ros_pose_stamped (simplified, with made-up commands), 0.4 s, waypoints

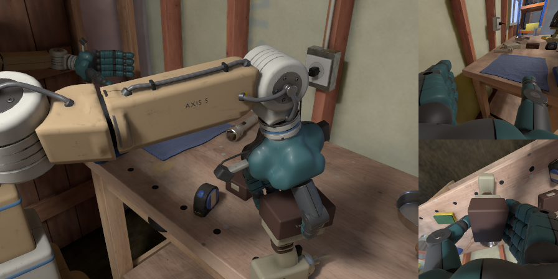R 481 -688 191, 28 -2 -96, 26 96 5, 68, tips 0 -49 180, 43 45 183, 14 45 183, -14 45 183, -43 45 183. L 570 338 120, 64 -75 -15, -76 -64 -8, 156, tips 0 97 180, 43 -93 183, 14 -93 183, -14 -93 183, -43 -93 183. Camera 73 -1015 621, 49 71 -50, 82 -57 -1
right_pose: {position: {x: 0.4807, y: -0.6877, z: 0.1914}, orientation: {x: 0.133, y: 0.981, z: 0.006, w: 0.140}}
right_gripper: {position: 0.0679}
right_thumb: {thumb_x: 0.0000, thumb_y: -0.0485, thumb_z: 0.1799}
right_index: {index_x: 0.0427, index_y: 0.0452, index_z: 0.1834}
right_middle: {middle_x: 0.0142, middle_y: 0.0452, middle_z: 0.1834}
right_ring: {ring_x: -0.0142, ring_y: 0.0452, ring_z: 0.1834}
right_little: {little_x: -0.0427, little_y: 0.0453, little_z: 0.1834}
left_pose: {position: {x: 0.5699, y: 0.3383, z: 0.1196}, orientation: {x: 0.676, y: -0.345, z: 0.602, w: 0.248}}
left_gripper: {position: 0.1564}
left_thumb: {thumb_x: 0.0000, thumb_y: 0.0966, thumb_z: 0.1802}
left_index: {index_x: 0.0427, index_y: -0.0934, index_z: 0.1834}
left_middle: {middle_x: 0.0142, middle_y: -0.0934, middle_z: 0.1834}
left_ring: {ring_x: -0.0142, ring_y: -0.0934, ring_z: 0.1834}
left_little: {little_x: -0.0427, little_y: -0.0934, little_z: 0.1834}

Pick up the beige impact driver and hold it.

right_pose: {position: {x: 0.4810, y: -0.6888, z: 0.2342}, orientation: {x: 0.134, y: 0.981, z: 0.005, w: 0.140}}
right_gripper: {position: 0.0529}
right_thumb: {thumb_x: 0.0000, thumb_y: -0.0231, thumb_z: 0.1743}
right_index: {index_x: 0.0427, index_y: 0.0324, index_z: 0.1815}
right_middle: {middle_x: 0.0142, middle_y: 0.0324, middle_z: 0.1815}
right_ring: {ring_x: -0.0142, ring_y: 0.0324, ring_z: 0.1815}
right_little: {little_x: -0.0427, little_y: 0.0325, little_z: 0.1815}
left_pose: {position: {x: 0.5703, y: 0.3377, z: 0.1196}, orientation: {x: 0.676, y: -0.345, z: 0.603, w: 0.248}}
